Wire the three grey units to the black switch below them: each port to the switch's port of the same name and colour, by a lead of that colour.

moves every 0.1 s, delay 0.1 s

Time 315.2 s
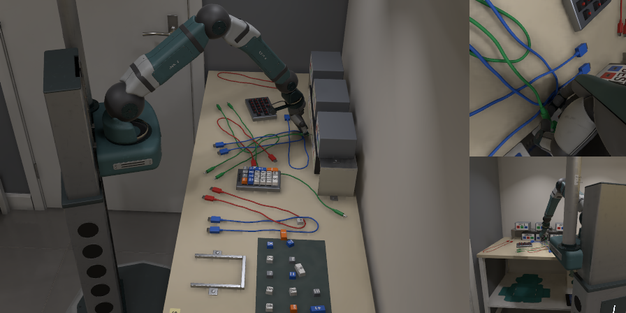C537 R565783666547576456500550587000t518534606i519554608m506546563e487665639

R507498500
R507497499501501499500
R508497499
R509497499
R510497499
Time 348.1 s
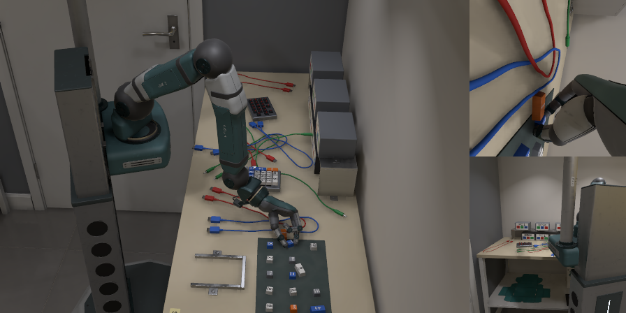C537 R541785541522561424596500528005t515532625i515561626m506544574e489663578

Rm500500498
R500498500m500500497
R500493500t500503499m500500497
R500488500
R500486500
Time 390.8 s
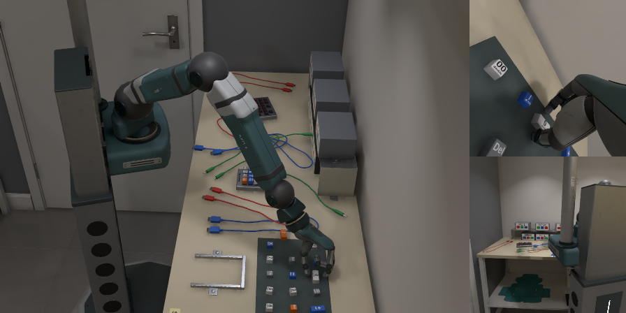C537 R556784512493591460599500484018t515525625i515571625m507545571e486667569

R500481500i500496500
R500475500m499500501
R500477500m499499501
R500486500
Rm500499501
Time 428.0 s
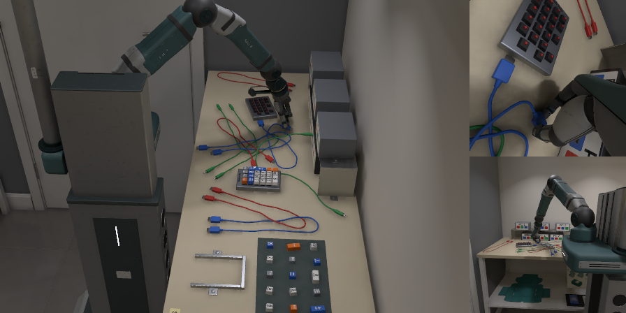C537 R549783686522587456529537588006t515531625i515561625m507544570e477663654

R500501500m500500497
Rt501511497i501492498m500500497
R500501500500500500500t501514496i502489497m500500497
R500501500501499497500t502521493i503483494m500500497
R499501499503499493500t502523491i504480492
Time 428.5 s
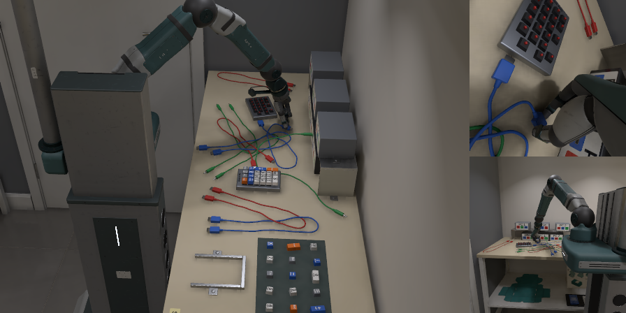C537 R549784686523587456529537588006t516531625i516561625m507544565e477663655

R498501499505498489500t502524491i503479492m500501498
R497502498506497485500i503479491
R496502498507496482500
R496502498508496479500
R497501499508497477500
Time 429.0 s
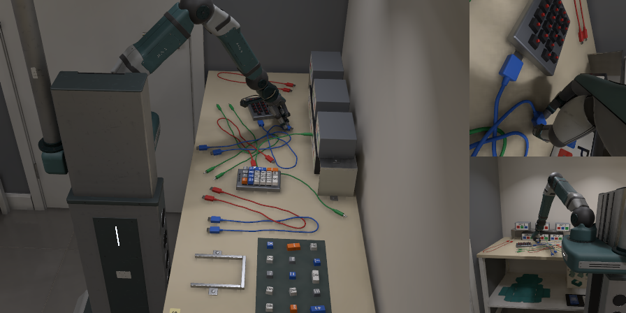C537 R548784685546582466532521592006t516532624i515561625m507545563e475660654

R496499498508497478500
R497490499506498482500
R498481499504498487500
R500477500502499493500
R500479500
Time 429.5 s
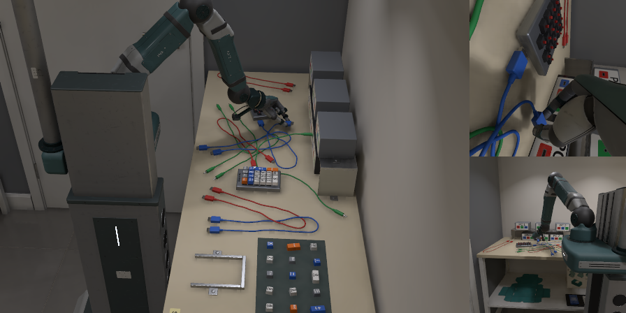C537 R548779685570567477531501595006t516532624i515561625m507545563e474660654

R501487500
hold
hold
hold
R500496506500499500500
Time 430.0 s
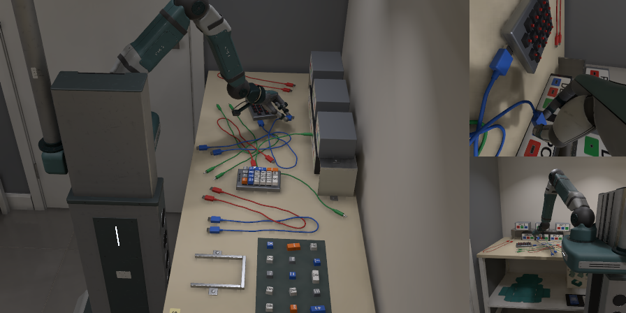C537 R548774685571567477531500595006t516532624i515561625m507545563e471656652

R500492515500498500500
R501491527500496500500
R501494536500494500500
R502497542500493500500
R501499546500493500500
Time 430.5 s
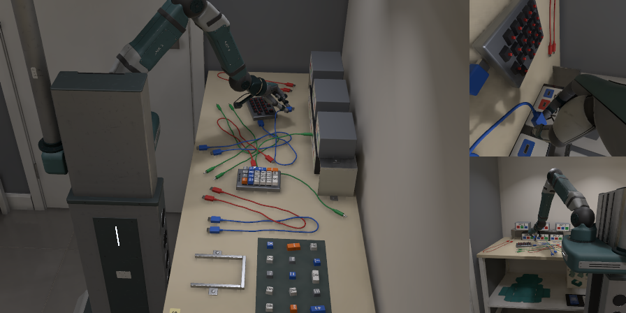C537 R549771699572567482524500597006t516532624i515561625m507545563e469657657

R501499546500493500500
R501500542500494500500
R501500534501495500500
R500500525501497500500
R499499514
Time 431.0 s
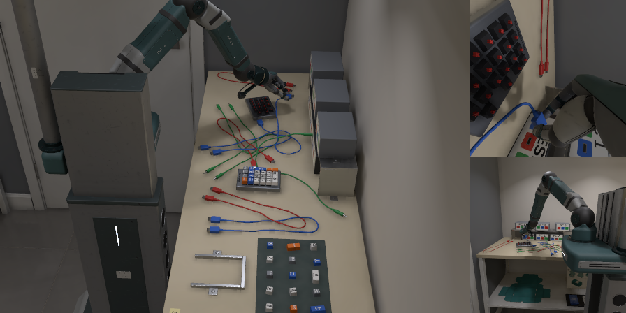C537 R550771717573567489515500599006t515532624i515561625m507545563e469661663

R499499506500499500500
hold
hold
hold
hold
B493500501
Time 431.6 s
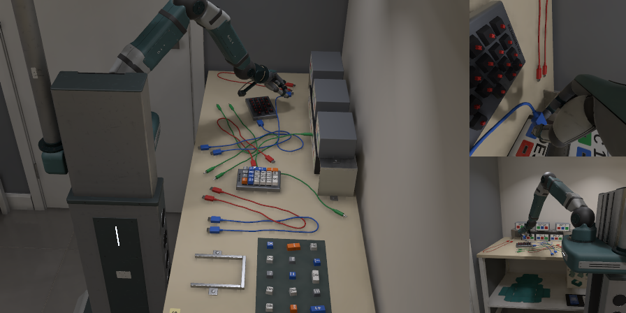C537 R550771720574567490514500599006t515532624i515561625m507545563e469661664

B482500501
B468500500
B456500500
B446500500
B438500500
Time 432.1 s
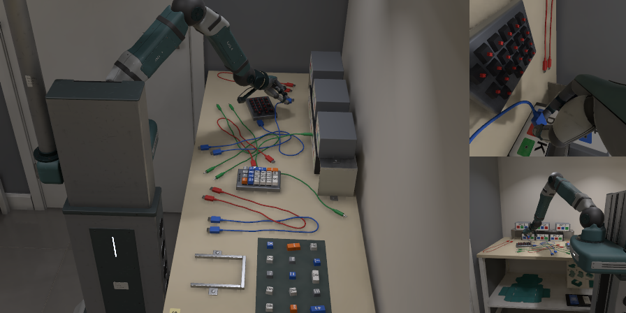C537 R549771706574567490514500599006t516532624i515561625m507545563e468661653

B434500500
B432500500
B434500500
B438500499
B445500500
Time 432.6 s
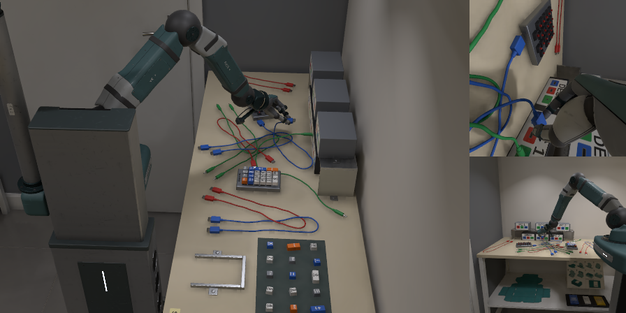C537 R548771672574567490514500599006t516532624i515561625m507545563e467661620

B455500500
B466500500
B480500500
R500501501
hold
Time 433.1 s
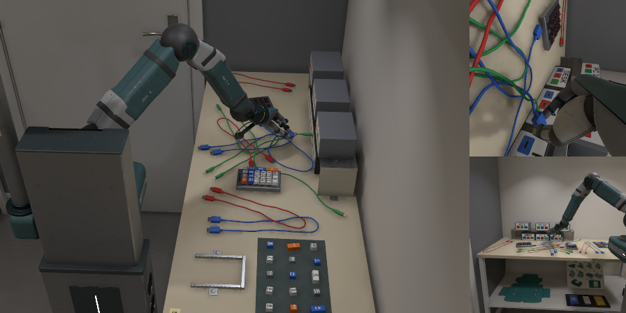C537 R547771654574567490514500599006t516532624i515561625m507545563e466661599

hold
hold
hold
hold
R500500509500499502500
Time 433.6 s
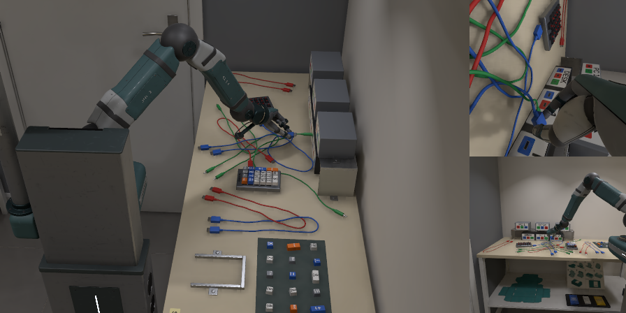C537 R547771654574567490514500599006t516532624i515561625m507545563e466661599

R501499518499499504500
R502499529499498506500
R502499537498498507500
R502498544498498508500
R502499547498498509500
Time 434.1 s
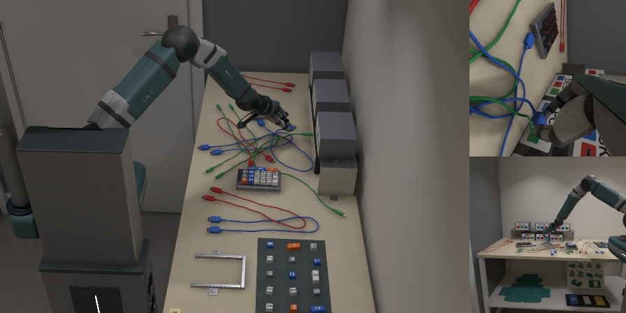C537 R548771667567573490511503599006t516532624i515561625m507545563e466664603

R502503548498498509500
R504508545498499508500
R512514533498500505500
R521517519499502503500
R524515508
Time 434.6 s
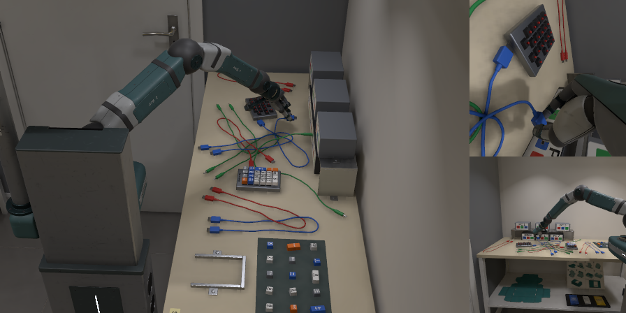C537 R552775687557581487509509599006t516532624i515561625m507545563e468679612

R520510502500502500500
R511504500
hold
R501499500
hold
R501500500
